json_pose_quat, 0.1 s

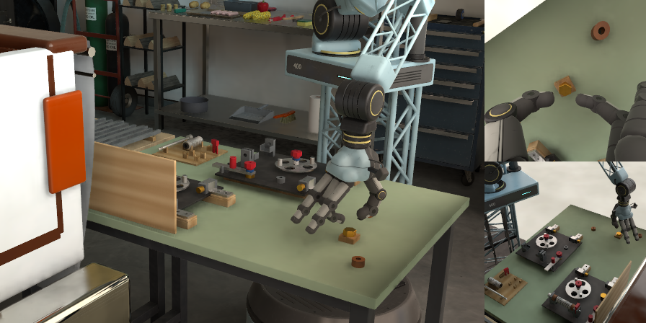R 539 543 51, 0 0 -100, 98 -19 0, 35, tips 0 -30 158, 30 125 157, 0 28 160, -30 125 156. Base. Camera 1646 1548 674, -59 -75 -32, -79 61 2
{"arm": {"position": [0.539, 0.543, 0.051], "rotation": [0.001, -0.770, -0.638, -0.001], "gripper": 0.035, "thumb": [0.000, -0.030, 0.158], "index": [0.030, 0.125, 0.157], "middle": [0.000, 0.028, 0.160], "ring": [-0.030, 0.125, 0.156]}, "base": [0.000, 0.000, 0.000]}

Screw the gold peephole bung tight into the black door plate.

{"arm": {"position": [0.540, 0.543, 0.040], "gripper": 0.036, "index": [0.030, 0.124, 0.156], "ring": [-0.030, 0.125, 0.157]}}
